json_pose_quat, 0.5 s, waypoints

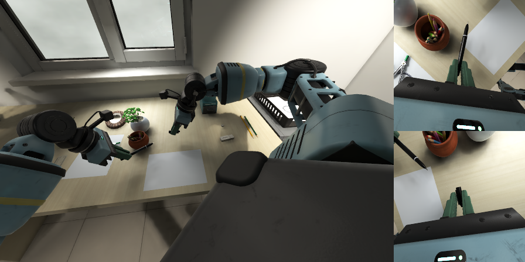R 533 -336 62, 34 26 -90, 67 -74 4, 13. L 572 -144 63, -8 -48 -87, -97 23 -4, 9. Camera 204 -66 433, 45 -59 -67, -79 -61 0
{"right": {"position": [0.533, -0.336, 0.062], "rotation": [0.060, -0.908, -0.356, -0.211], "gripper": 0.013}, "left": {"position": [0.572, -0.144, 0.063], "rotation": [0.186, 0.599, -0.760, 0.170], "gripper": 0.009}}

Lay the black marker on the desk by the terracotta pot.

{"right": {"position": [0.544, -0.333, 0.014], "rotation": [0.074, -0.918, -0.330, -0.206], "gripper": 0.000}, "left": {"position": [0.578, -0.132, 0.013], "rotation": [0.194, 0.620, -0.743, 0.160], "gripper": 0.000}}
